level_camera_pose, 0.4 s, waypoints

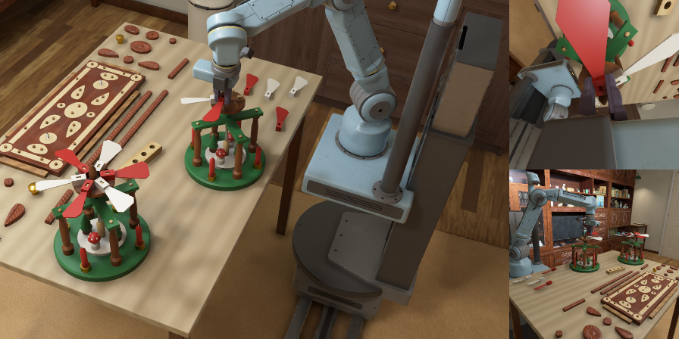R -2 914 1197, 2 100 7, -94 0 35, 15. Base. Camera 1163, 5 69 72, 100 -8 0
R499728549502600507406500535015 B500500500

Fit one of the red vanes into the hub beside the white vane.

R500730550502600507406500535000
